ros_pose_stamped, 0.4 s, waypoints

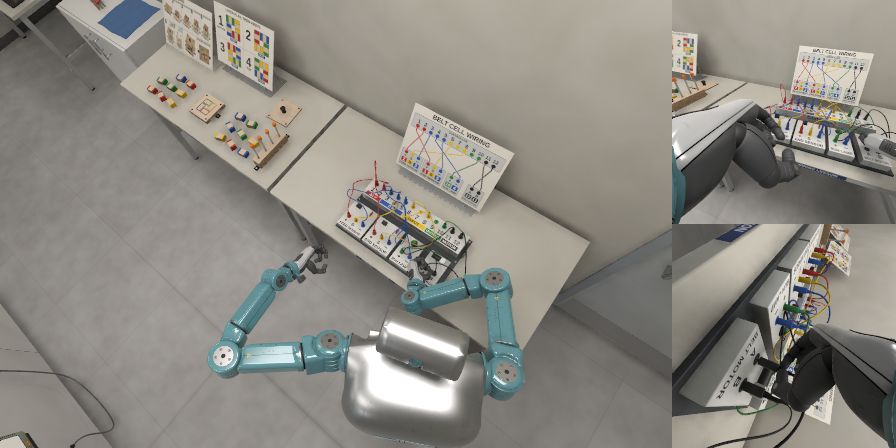R 463 -42 899, 55 -65 -53, 77 64 0, 0, tips 17 37 106, 19 53 108, 6 43 66. L 376 323 1061, 7 -70 -71, -100 -9 0, 9, tips 18 -30 106, 18 -64 108, 6 -43 74. Base. Camera -11 54 2387, 37 18 -91, 16 -98 -13
right_pose: {position: {x: 0.4626, y: -0.0422, z: 0.8993}, orientation: {x: 0.370, y: 0.792, z: -0.204, w: 0.441}}
right_gripper: {position: 0.0000}
right_thumb: {thumb_x: 0.0171, thumb_y: 0.0366, thumb_z: 0.1056}
right_index: {index_x: 0.0189, index_y: 0.0534, index_z: 0.1079}
right_middle: {middle_x: 0.0064, middle_y: 0.0434, middle_z: 0.0663}
left_pose: {position: {x: 0.3759, y: 0.3231, z: 1.0610}, orientation: {x: 0.683, y: -0.622, z: 0.283, w: 0.258}}
left_gripper: {position: 0.0089}
left_thumb: {thumb_x: 0.0177, thumb_y: -0.0300, thumb_z: 0.1061}
left_index: {index_x: 0.0177, index_y: -0.0643, index_z: 0.1078}
left_middle: {middle_x: 0.0064, middle_y: -0.0435, middle_z: 0.0745}
base: {forward: 0.0000, left: 0.0000, turn_left: 0.000}

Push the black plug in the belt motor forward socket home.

right_pose: {position: {x: 0.4647, y: -0.0440, z: 0.8911}, orientation: {x: 0.371, y: 0.792, z: -0.202, w: 0.441}}
right_thumb: {thumb_x: 0.0185, thumb_y: 0.0456, thumb_z: 0.1010}
right_index: {index_x: 0.0209, index_y: 0.0436, index_z: 0.1021}
right_middle: {middle_x: 0.0064, middle_y: 0.0435, middle_z: 0.0633}
left_pose: {position: {x: 0.3762, y: 0.3230, z: 1.0616}, orientation: {x: 0.683, y: -0.622, z: 0.283, w: 0.258}}
left_gripper: {position: 0.0093}
left_thumb: {thumb_x: 0.0177, thumb_y: -0.0302, thumb_z: 0.1063}
left_index: {index_x: 0.0177, index_y: -0.0636, index_z: 0.1077}
left_middle: {middle_x: 0.0063, middle_y: -0.0435, middle_z: 0.0739}
base: {forward: 0.0002, left: 0.0002, turn_left: 0.000}
